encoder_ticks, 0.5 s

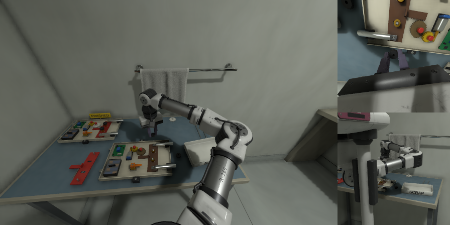R joints 46 97 -80 105 100 -98 -142, 716 57 70, -1 -1 -100, -37 93 0, 23. Torso joints 481. Base. Camera 258 -5 519, 83 -5 -56, -6 -100 0
2574,3154,1135,3246,3184,932,436,23,481,0,0,2048

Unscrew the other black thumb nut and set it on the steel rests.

2510,3115,1066,3112,3115,982,512,12,482,0,0,2048
